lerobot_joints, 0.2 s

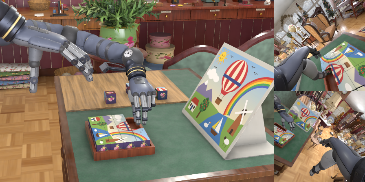R joints 77 60 -39 134 74 -92 47, 444 -195 313, 20 6 -98, 93 32 21, 96, tips 15 -12 123, 21 106 124, 4 106 125, -13 107 122, -28 104 102. L joints 70 48 -78 86 120 -45 -56, 587 129 83, 10 -31 -94, -29 90 -33, 59, tips 15 -10 124, 24 -83 125, 6 -84 126, -10 -40 60, -22 -40 54. Torso joints 596. Camera 670 -951 578, -8 93 -35, 100 9 2
{"right_j1.pos": 76.7, "right_j2.pos": 60.0, "right_j3.pos": -39.1, "right_j4.pos": 134.4, "right_j5.pos": 74.3, "right_j6.pos": -91.6, "right_j7.pos": 46.9, "right_grip.pos": 100, "right_thumb_x.pos": 15.0, "right_thumb_y.pos": -12.1, "right_thumb_z.pos": 123.1, "right_index_x.pos": 21.1, "right_index_y.pos": 105.7, "right_index_z.pos": 124.2, "right_middle_x.pos": 4.0, "right_middle_y.pos": 106.3, "right_middle_z.pos": 125.3, "right_ring_x.pos": -12.5, "right_ring_y.pos": 106.7, "right_ring_z.pos": 121.6, "right_little_x.pos": -28.2, "right_little_y.pos": 104.4, "right_little_z.pos": 102.2, "left_j1.pos": 69.7, "left_j2.pos": 47.9, "left_j3.pos": -77.6, "left_j4.pos": 85.5, "left_j5.pos": 120.3, "left_j6.pos": -44.8, "left_j7.pos": -55.9, "left_grip.pos": 61, "left_thumb_x.pos": 14.9, "left_thumb_y.pos": -9.8, "left_thumb_z.pos": 124.2, "left_index_x.pos": 23.6, "left_index_y.pos": -83.3, "left_index_z.pos": 125.1, "left_middle_x.pos": 6.3, "left_middle_y.pos": -83.6, "left_middle_z.pos": 125.6, "left_ring_x.pos": -9.9, "left_ring_y.pos": -39.9, "left_ring_z.pos": 59.5, "left_little_x.pos": -22.2, "left_little_y.pos": -40.4, "left_little_z.pos": 54.3, "t1.pos": 596.0}

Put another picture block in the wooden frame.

{"right_j1.pos": 76.8, "right_j2.pos": 59.9, "right_j3.pos": -39.1, "right_j4.pos": 134.4, "right_j5.pos": 74.3, "right_j6.pos": -91.7, "right_j7.pos": 47.0, "right_grip.pos": 100, "right_thumb_x.pos": 14.9, "right_thumb_y.pos": -12.0, "right_thumb_z.pos": 123.1, "right_index_x.pos": 21.1, "right_index_y.pos": 105.6, "right_index_z.pos": 124.3, "right_middle_x.pos": 3.9, "right_middle_y.pos": 106.3, "right_middle_z.pos": 125.3, "right_ring_x.pos": -12.6, "right_ring_y.pos": 106.7, "right_ring_z.pos": 121.6, "right_little_x.pos": -28.2, "right_little_y.pos": 104.3, "right_little_z.pos": 102.2, "left_j1.pos": 71.0, "left_j2.pos": 50.5, "left_j3.pos": -78.5, "left_j4.pos": 87.8, "left_j5.pos": 117.7, "left_j6.pos": -42.9, "left_j7.pos": -50.8, "left_grip.pos": 63, "left_thumb_x.pos": 15.0, "left_thumb_y.pos": -9.4, "left_thumb_z.pos": 124.3, "left_index_x.pos": 23.6, "left_index_y.pos": -84.6, "left_index_z.pos": 125.1, "left_middle_x.pos": 6.2, "left_middle_y.pos": -85.1, "left_middle_z.pos": 125.5, "left_ring_x.pos": -10.2, "left_ring_y.pos": -39.8, "left_ring_z.pos": 61.8, "left_little_x.pos": -21.2, "left_little_y.pos": -39.7, "left_little_z.pos": 58.7, "t1.pos": 596.0}
